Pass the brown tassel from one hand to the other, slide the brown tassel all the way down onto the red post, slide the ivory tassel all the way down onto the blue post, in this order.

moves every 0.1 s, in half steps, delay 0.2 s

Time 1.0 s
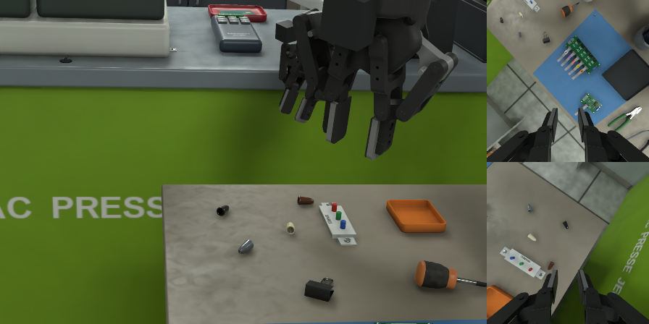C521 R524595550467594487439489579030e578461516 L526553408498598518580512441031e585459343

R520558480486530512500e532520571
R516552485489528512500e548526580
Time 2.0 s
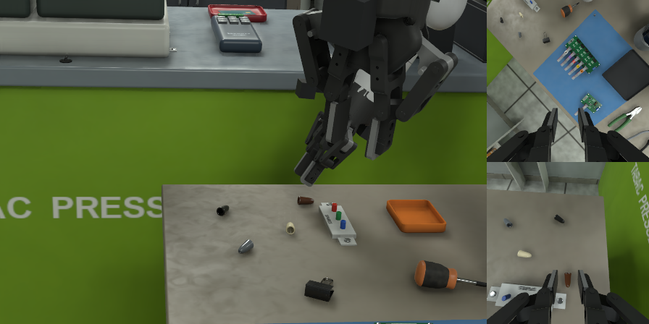C521 R529618544448585489481501598030e598476550 L526553408498598518580512441031e585459343

hold
R496508502
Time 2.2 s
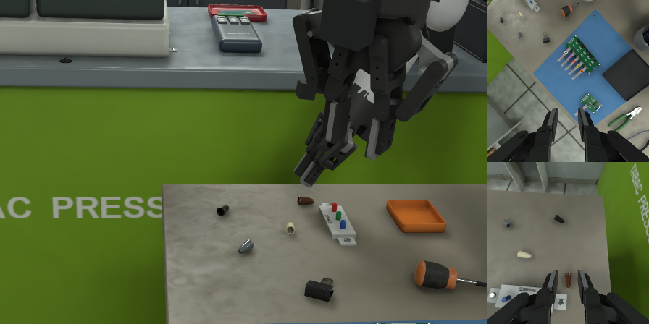C521 R529618544448585490481500598030e599476551 L526553408498598518580512441031e585459343

R494516501
R494522498e493522527
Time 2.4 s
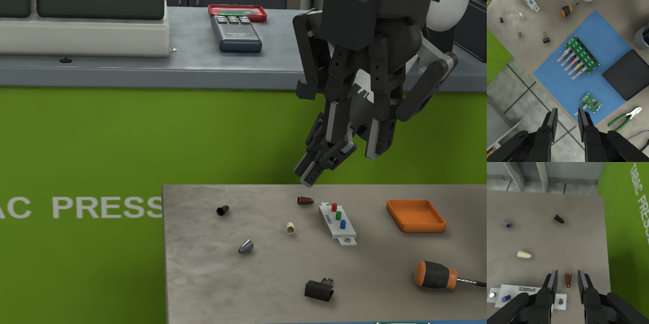C521 R529618544448585490481500598030e600476551 L526553408498598518580512441031e585459343

R494522498e465512514
R495524496e432504497
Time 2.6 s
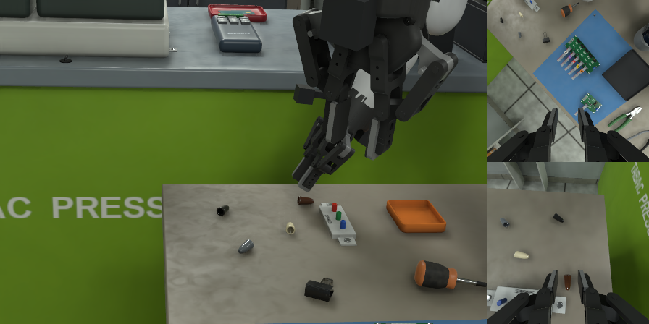C521 R529620544448585490481500598030e600479554 L526553408498598518580512441031e585459343

R497522498500500500500e409496482
R494516501e403494473
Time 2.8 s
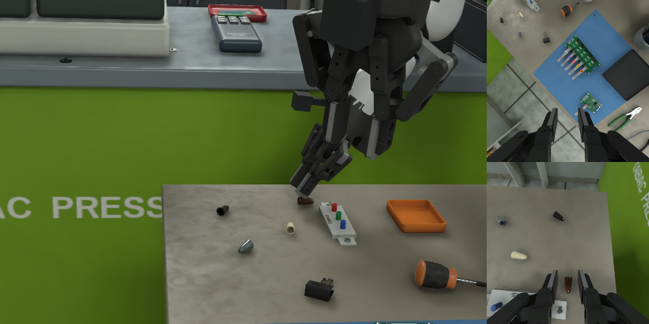C521 R528623544448585489481500598030e597480556 L526553408498598518580512441031e585459343

R495508504e420496473
R496506502e441500479
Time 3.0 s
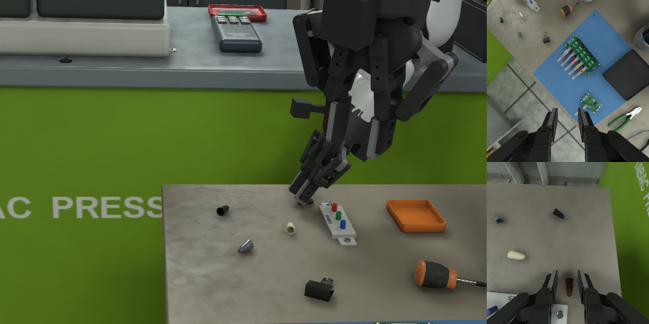C521 R528625544448585489481501598030e587480554 L526553408498598518580512441031e585459343

R500506500e467502491
hold
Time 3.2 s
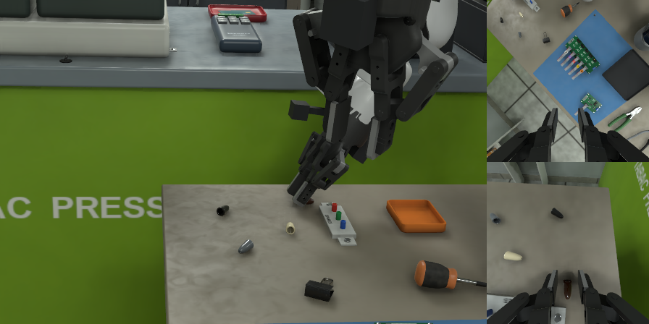C521 R527626544448585489481501598030e578480552 L526553408498598518580512441031e585459343

hold
hold
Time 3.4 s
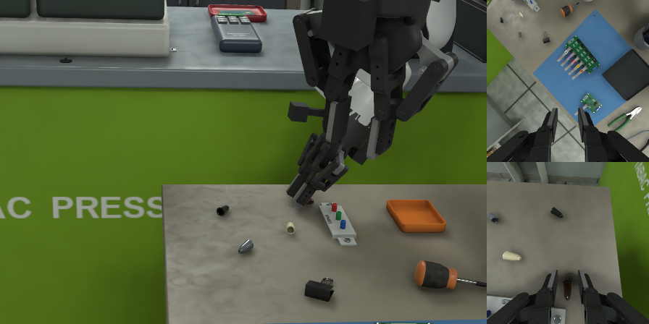C521 R527627544448585489481501598030e574480550 L526553408498598518580512441031e585459343

R500498500502500501470
hold
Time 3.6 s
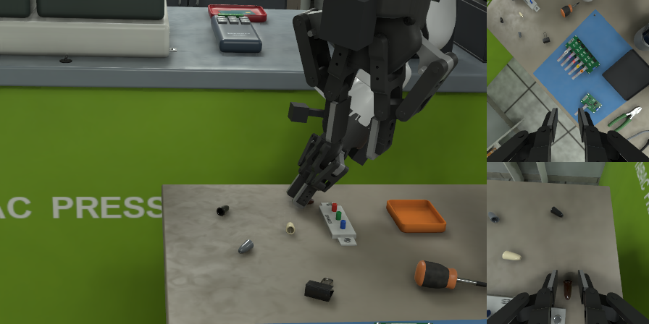C521 R527627544448585489481501598030e574480550 L526553408498598518580512441031e585459343

hold
hold
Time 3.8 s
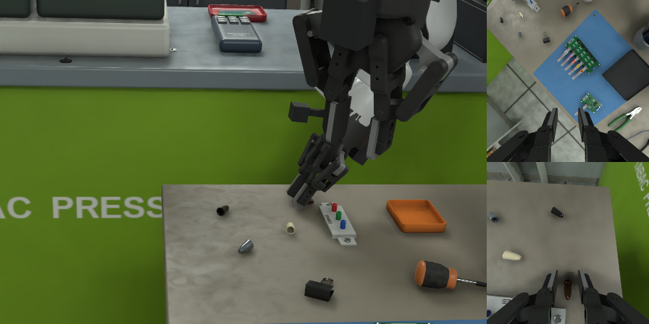C521 R527626544448585490481500598030e574480550 L526553408498598518580512441031e585459343

hold
hold
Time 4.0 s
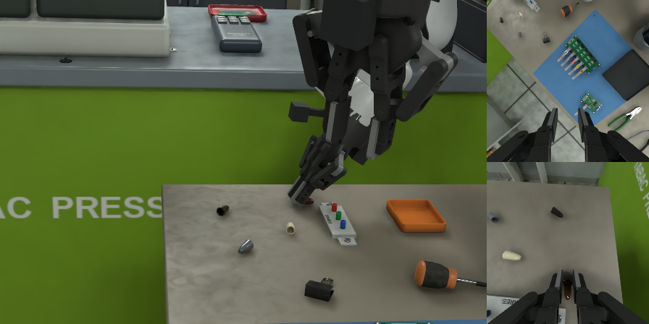C521 R527626544448585490481500598013e574480550 L526553408498598518580512441031e585459343

R500498500 L500502507503500500500
R500494500 L497506520507500498500
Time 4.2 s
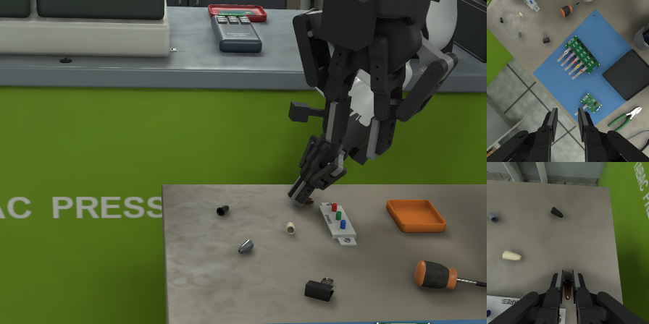C521 R527626544448585490481500598013e574480550 L526553408498598518580512441031e585459343

R500490500497502498500 L497510528508502496500
R500488500491508496500e525488493 L496512532508504496500
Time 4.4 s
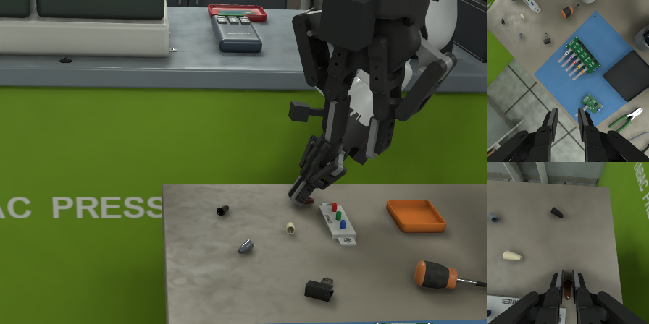C521 R527626544448585490481500598013e574480550 L525554409498598519580513441031e585459343

R500488500489512494500e526488495 L497512535511502496500
R500488500488512496500e507488488 L496510532511502496500
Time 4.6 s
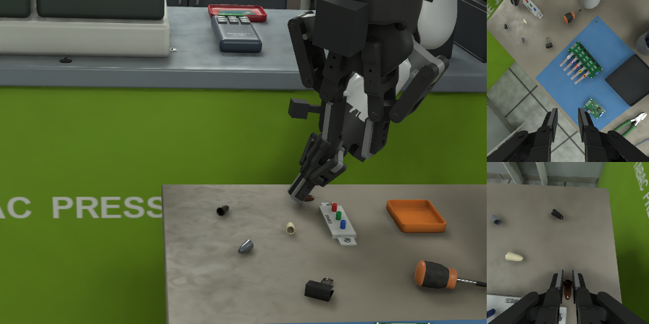C521 R527625544448585489482502598013e575479549 L525555412500598522580514441031e584459344

R500488500488512496500e487488480 L497508528510502497500
R500490497486512495500e479490477 L499510529507502498500
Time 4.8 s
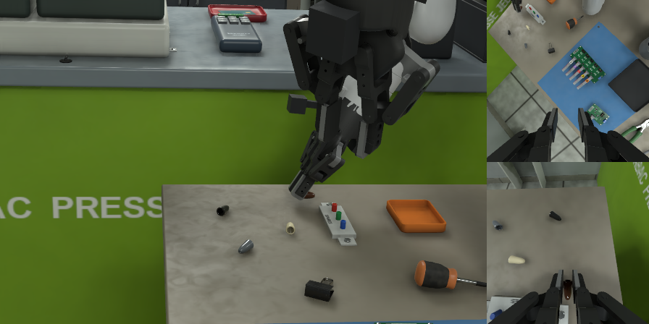C521 R527623544450585488487507599013e578477548 L525556416502597526579514441031e582460346

R500490497485512494500e473490475 L497510530507502498500
R500490497485514494500e470492473 L496510532510502497500
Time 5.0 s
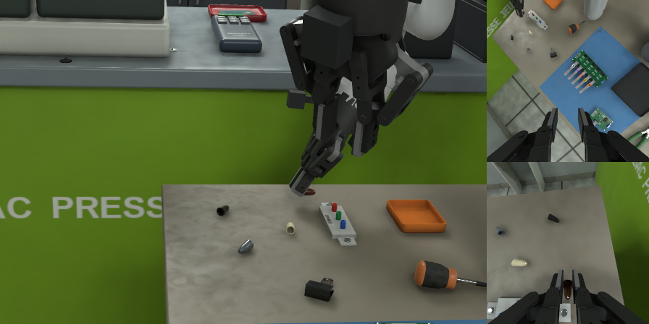C521 R527622544450586486492511599013e577476546 L524557419503596529579515441031e580461347

R498488496483516492500e466492472 L497512535511502496500
R498488493482516491500e464494471 L496512539511502496500
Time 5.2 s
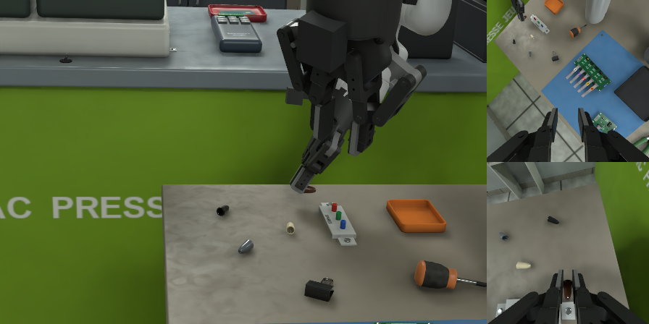C521 R527621544451586484498517598013e574475544 L524558423504595531579516440031e579461348

R498486493480518490500e460496470 L497514545511502496500
R497486490479522492500e465498474 L495516546512502497500
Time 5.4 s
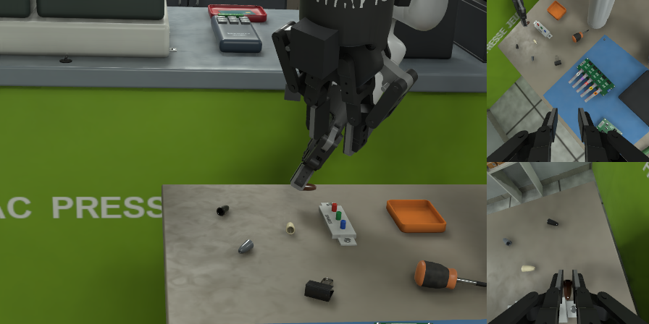C521 R527619543453586481505524597013e571474541 L524559427506593535578517440031e576462349

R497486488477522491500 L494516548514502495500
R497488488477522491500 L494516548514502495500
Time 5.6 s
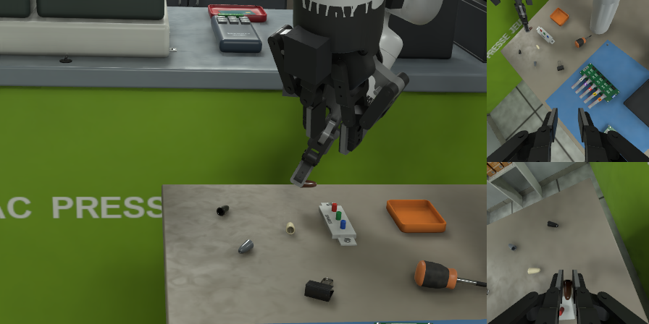C521 R527618542454586478513531594013e566474537 L523561432508592539578518440031e574464351

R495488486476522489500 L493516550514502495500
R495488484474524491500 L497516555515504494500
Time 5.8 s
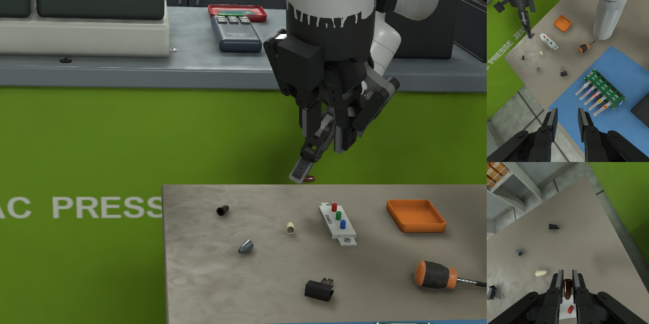C521 R527617541455586475520537591013e564474535 L523563436510590542578519441031e571465353

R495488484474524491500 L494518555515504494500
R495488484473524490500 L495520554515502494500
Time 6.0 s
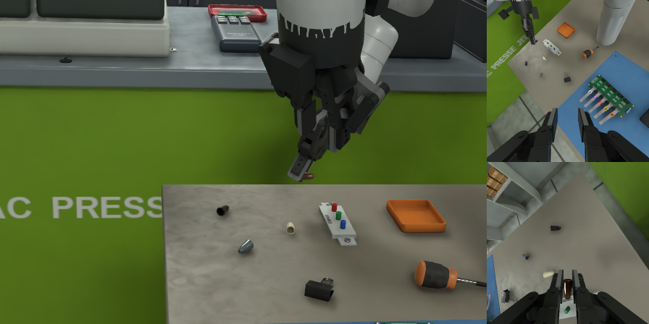C521 R526615539456585470532546583013e563474534 L522565443513587547578521441031e567467355

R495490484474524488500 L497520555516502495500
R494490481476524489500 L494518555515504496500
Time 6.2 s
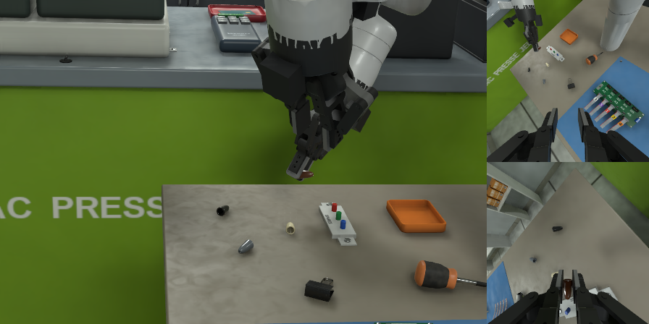C521 R525613537456583466541552575013e562474534 L521567449515584551578522441031e563470357

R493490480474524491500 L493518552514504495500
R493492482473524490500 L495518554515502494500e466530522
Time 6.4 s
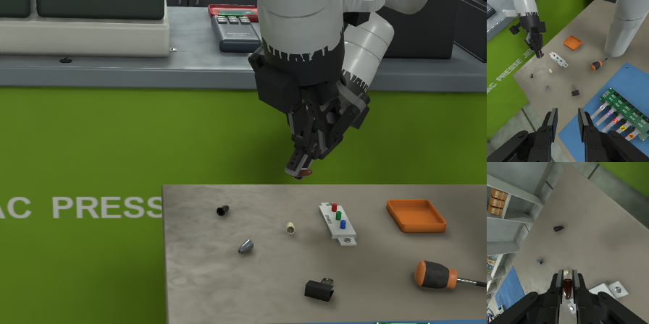C521 R525612535456582462550557565013e560475534 L521569455518581556577524441031e559473359

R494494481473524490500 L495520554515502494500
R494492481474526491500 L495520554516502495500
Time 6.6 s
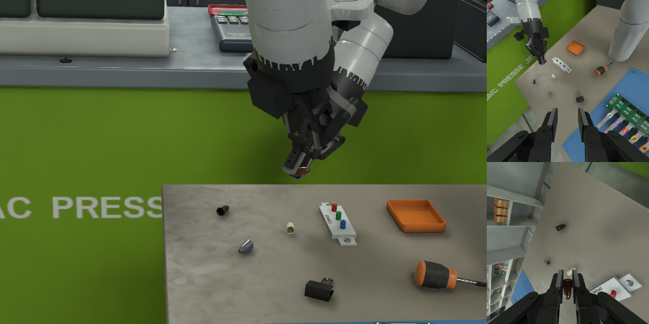C521 R524611534456580459556560557013e559475534 L520571460520579559577525441031e555477361

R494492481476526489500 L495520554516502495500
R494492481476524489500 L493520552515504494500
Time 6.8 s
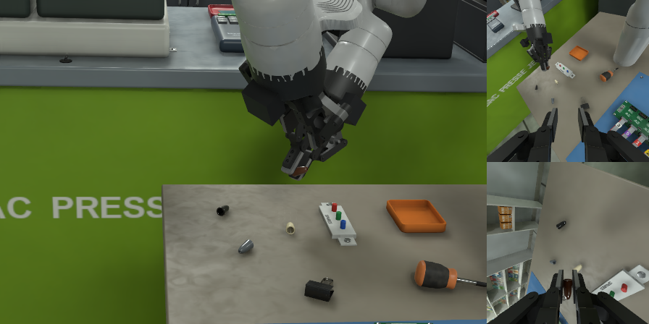C521 R523610531455577454565563541013e558477536 L520573468523574564577526442031e551480364

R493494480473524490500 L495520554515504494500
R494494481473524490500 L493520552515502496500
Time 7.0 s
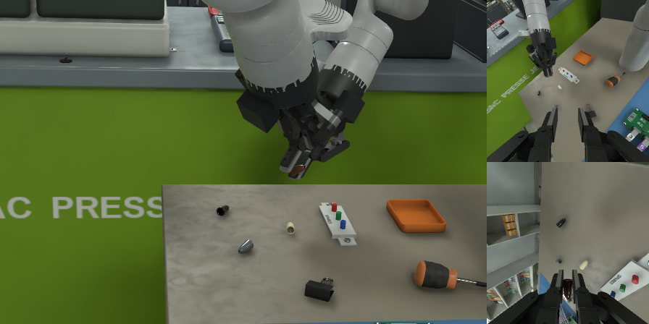C521 R523609530453575453570564532013e557477536 L519575472524571567577528443031e547484365

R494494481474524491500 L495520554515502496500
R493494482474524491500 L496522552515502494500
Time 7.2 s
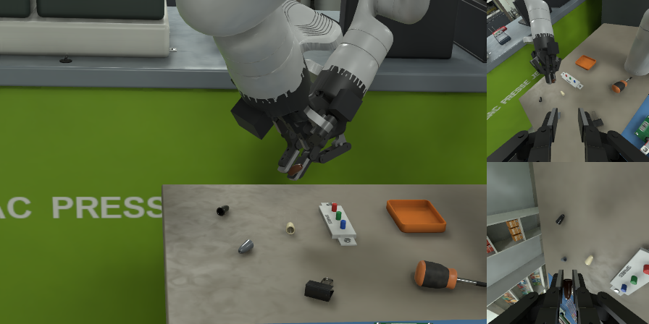C521 R522609527452571449576563515013e556479537 L519578480528565571577529443031e542490368

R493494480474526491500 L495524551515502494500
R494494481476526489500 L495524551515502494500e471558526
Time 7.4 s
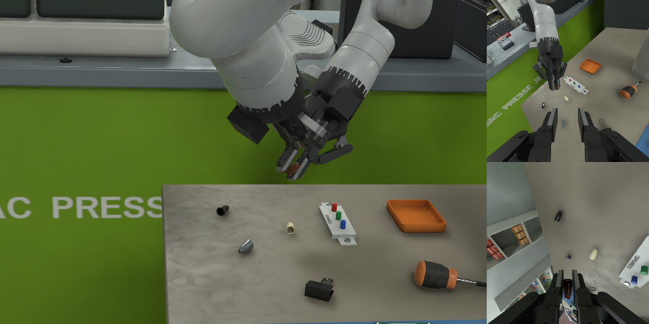C521 R521608525449568447580561502013e556480539 L518580486529561574577531444031e539495370

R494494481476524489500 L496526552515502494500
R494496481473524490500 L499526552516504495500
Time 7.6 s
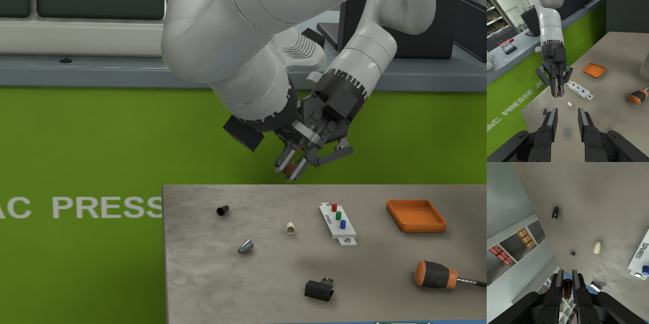C521 R521607522446565445581557487013e555481540 L517583491532556577577532445031e535501372

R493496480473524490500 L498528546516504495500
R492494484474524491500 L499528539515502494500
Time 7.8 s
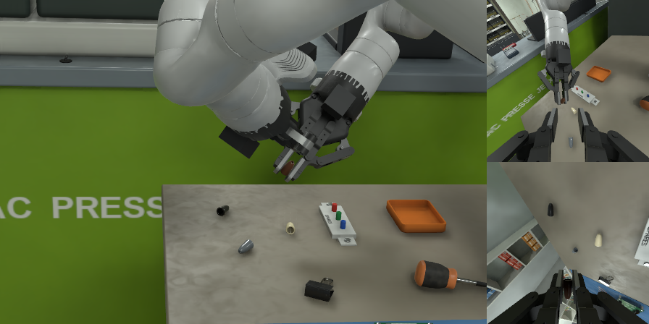C521 R520607520444562445582551475013e555482541 L517586497534551579577533445031e532508376

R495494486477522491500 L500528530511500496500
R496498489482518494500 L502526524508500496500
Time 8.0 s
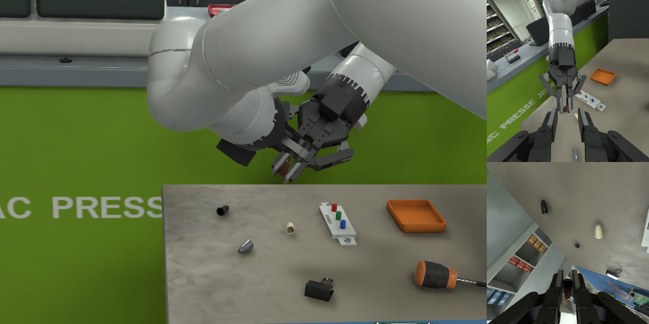C521 R519606518441558444581545462013e554484543 L517589502536546581577535446031e529516378

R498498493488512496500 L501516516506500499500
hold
